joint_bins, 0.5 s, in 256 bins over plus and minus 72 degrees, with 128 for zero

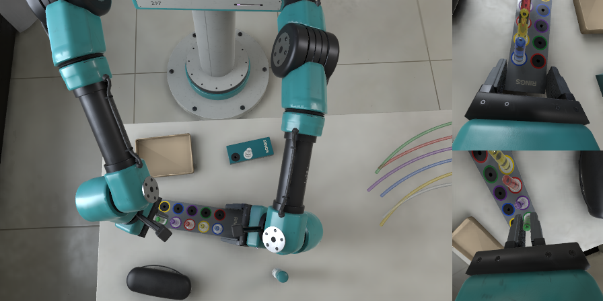R joints -9 62 61 2 48 -63, 815 -91 66, 15 39 -91, 94 -35 1, 13. L joints -1 77 32 33 78 76, 819 86 23, -9 -79 -61, -99 12 -1, 70. Camera 853 82 913, -24 -2 -97, -3 100 -1

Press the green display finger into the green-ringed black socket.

122 122 141 127 120 135 0 128 128 128 128 128 128 149
